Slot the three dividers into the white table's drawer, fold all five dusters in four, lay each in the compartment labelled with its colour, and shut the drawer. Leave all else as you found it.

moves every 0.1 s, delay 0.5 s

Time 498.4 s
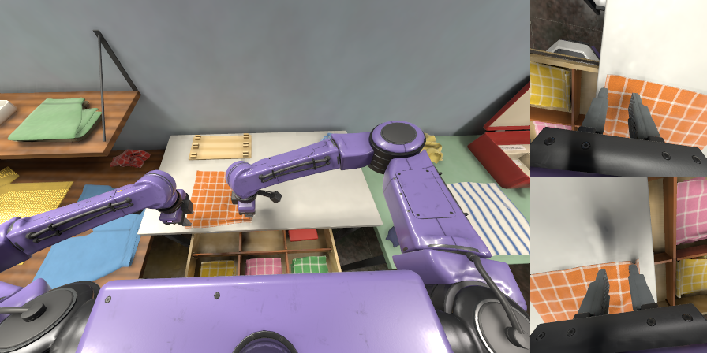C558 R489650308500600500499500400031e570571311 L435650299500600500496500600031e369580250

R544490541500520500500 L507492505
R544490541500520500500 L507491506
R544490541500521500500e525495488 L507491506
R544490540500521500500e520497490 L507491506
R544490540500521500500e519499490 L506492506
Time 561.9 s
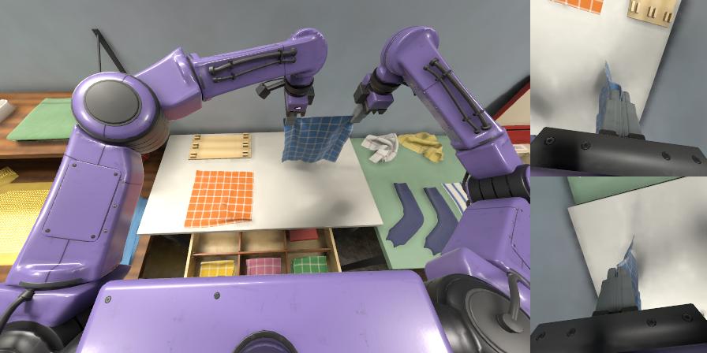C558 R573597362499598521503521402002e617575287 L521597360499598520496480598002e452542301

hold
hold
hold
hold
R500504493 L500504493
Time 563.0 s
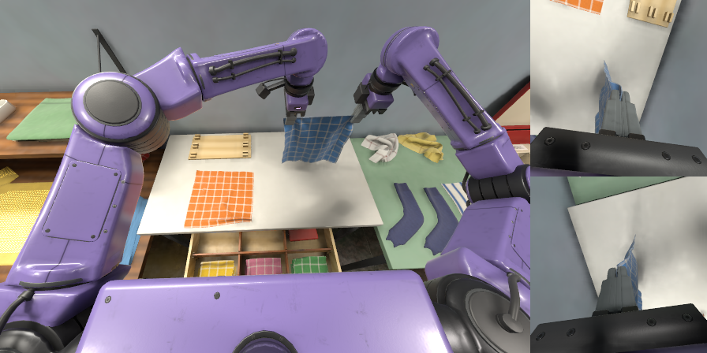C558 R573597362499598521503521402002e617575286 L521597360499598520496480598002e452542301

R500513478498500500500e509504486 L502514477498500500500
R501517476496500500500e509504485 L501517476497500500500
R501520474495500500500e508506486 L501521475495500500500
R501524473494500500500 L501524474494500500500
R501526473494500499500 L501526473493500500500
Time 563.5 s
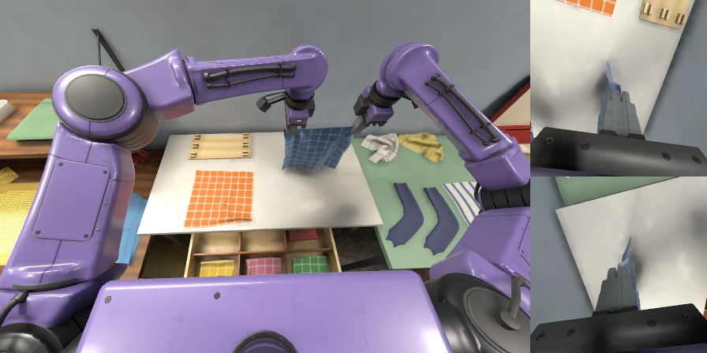C558 R573601354499598519503519402002e621576281 L521601352499598519496481598002e448540301

R501527473493500499500 L501526473493500500500
R501527474493500500500 L501527473493500499500
R501529474493499500500 L501529474493500499500
R501530475493499500500 L500531474494500499500
R501532475493500500500 L500532475494500500500e498515506
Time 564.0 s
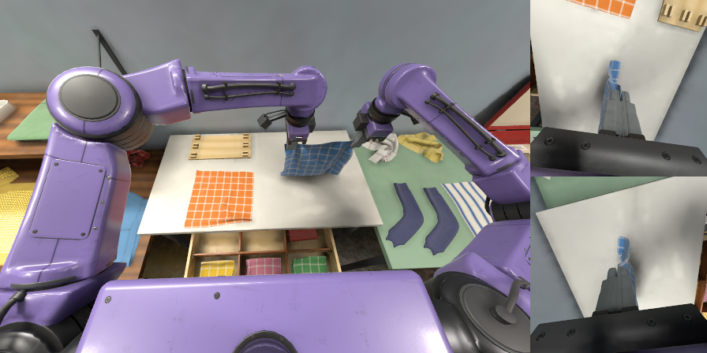C558 R573608345499599515503515401002e625577275 L521608343499599515496485599002e446541301

R501533476493500500500 L501533475494500500500
R500534475493500500500 L501533475493500500500
R501533476494500500500 L501533476493501500500
R501533475494500500500 L501533476493501499500
R501533475494500500500 L500533476493500499500
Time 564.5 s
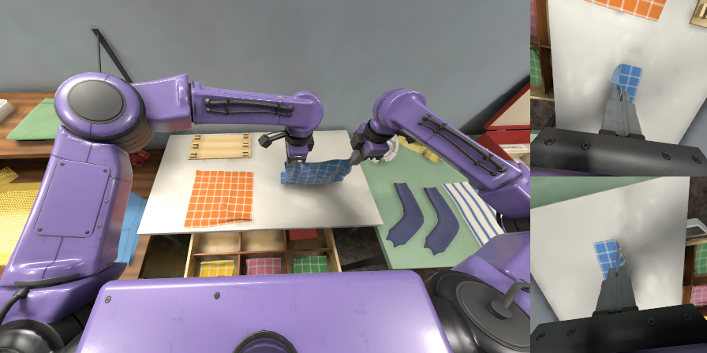C558 R574619335500600506504506400002e628578269 L522619333500600506496494600002e445544302

R501533475493500499500 L501533475493500499500
R500532476493500499500 L501532476493500500500e502520505
R501529477493500500500e501508493 L500529477493500500500
R501525478493500500500e501506494 L501525478493500500500
R501521479493500500500 L501521478493500499500
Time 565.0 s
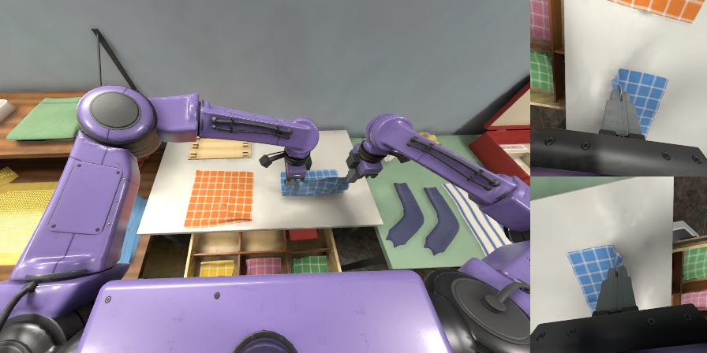C558 R574633325500600497503497400002e630579263 L522633323500600497496503600002e446551305

R500519479493500500500 L501520479494500499500
R500519479494500500500 L500519479494500499500
R500519480494500500500 L500519481494500500500
R501517485498500500500 L500517485498500500500
R501515490503500500500 L500515490502500500500
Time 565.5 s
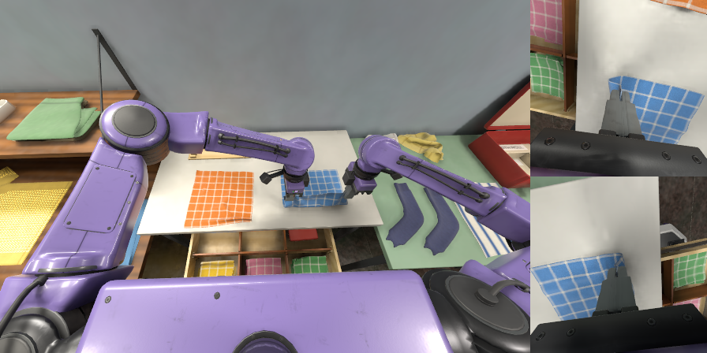C558 R574645315500599488503488401002e631581261 L523645314500599487496513599002e446558306

R501513494507500500500 L500513494507500500500
R500511496510500500500 L500511496509500500500
R499509498512500500500 L500509498513500501500e510490497
R499507499515500501500 L500507499514500500500e511486496
L500504500512500500500e508490497
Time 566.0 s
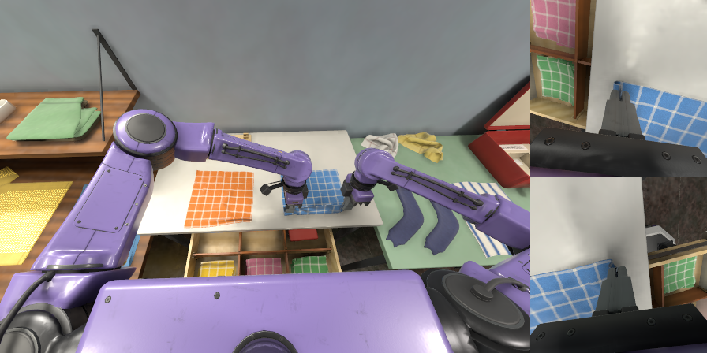C558 R575652308500598481503481402002e632582259 L523652306501598481496519598002e448562307

R500502500508500501500
hold
R500501501
hold
L500501500
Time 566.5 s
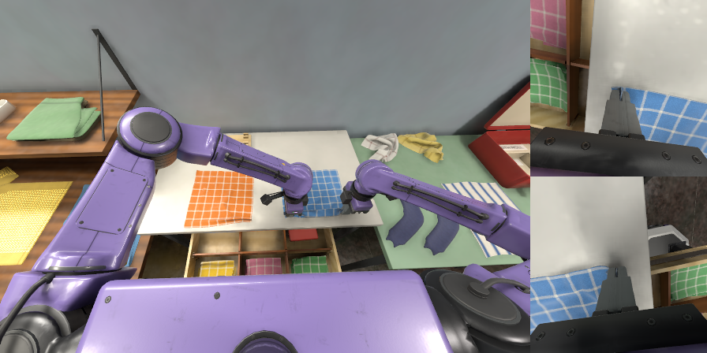C558 R575656307500600495503495400002e633579253 L523656305500600495496505600002e451558306

R500500499 L500500500
R500496498 L500496498
R500491496 L500492496
R500487494 L500487494
R500485492 L500485492
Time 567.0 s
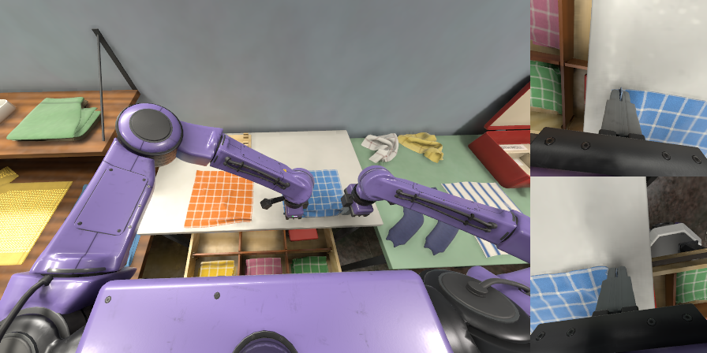C558 R575656307500600500503500400002e634578252 L523656305501600500496500600002e451557306

R500489489 L500489489
R500494486 L500494485500500501500
R500499483 L500499482
R501501482 L501501482
R501504485 L501504486
R501506490 L500506490e504503500
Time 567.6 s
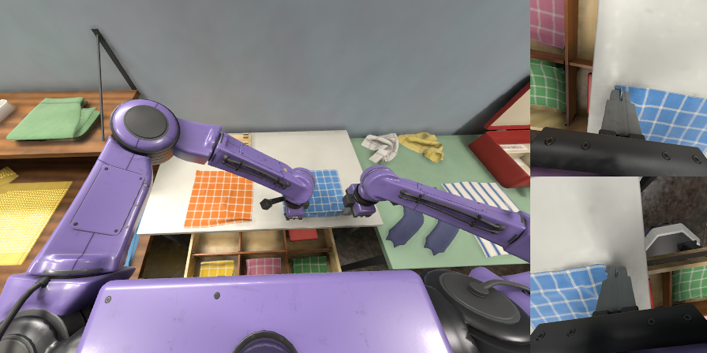C558 R575653305500600500503500400002e634575249 L523653303501600500496500600002e450554305

R500508494 L500508494e503506501
R500509496 L500509496e503506501
R500509497 L500509497e503506501
R500508497 L500508497
L500506498
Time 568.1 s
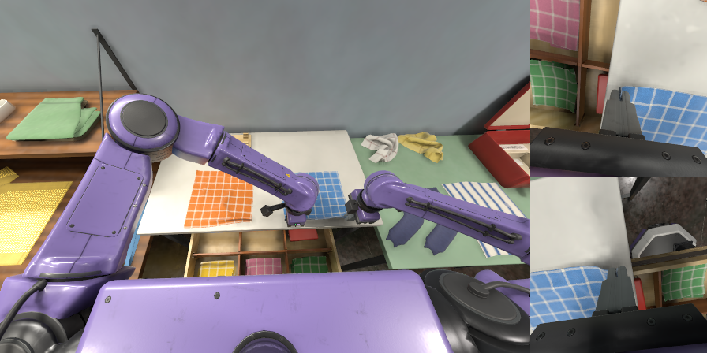C558 R575652300500600500503500400002e635573246 L523652298500600500496500600002e452552304

hold
hold
hold
R500501500
hold
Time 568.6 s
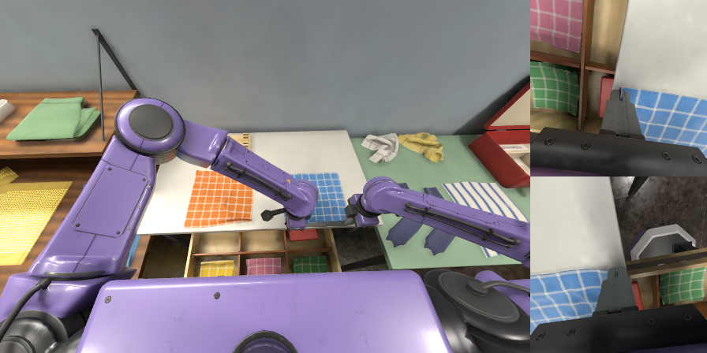C558 R575655298499600500503500400002e635573245 L523655296500600500496500600002e454554304

R500501499500500500514 L500500499501500500514
R500500497498500500509 L500500497501500500509
R500500495497500500511 L500500495500500500511
R500499493496500500500 L500500493
R500499493496499499510 L500500492500500500510
R500499492496499499500 L500500492
R500498493496500500500 L500499492
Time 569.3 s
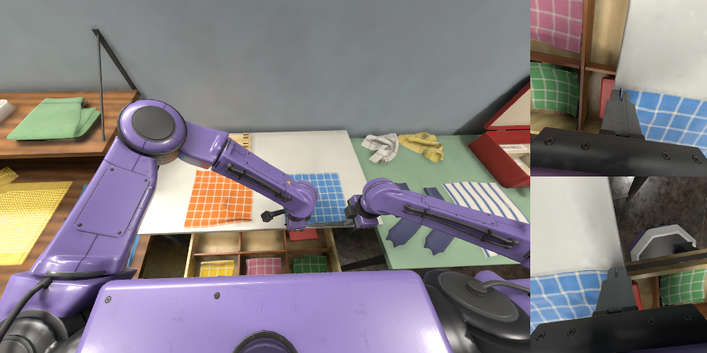C558 R575656297500600500503500400016e635573245 L523656295500600500496500600016e454555304

R500492495494500500500 L500492494
R500485499492500500500 L500485496
R499479503491500500500 L500478499e492489499
R499477505491500500500 L500477500
R499483504 L500482501
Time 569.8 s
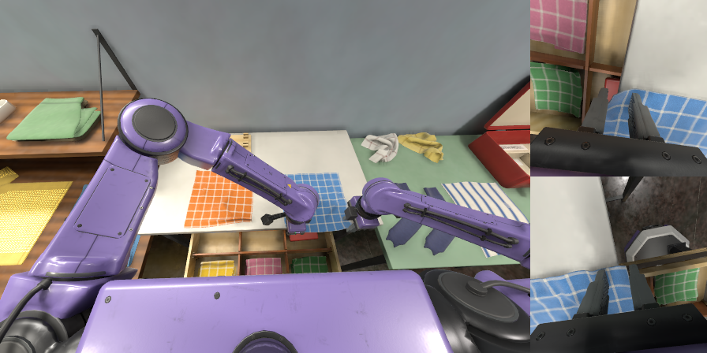C558 R575656295500600496504496400032e635573246 L523656293500600500496500600031e455554304

hold
R500496500
L500499499
hold
hold
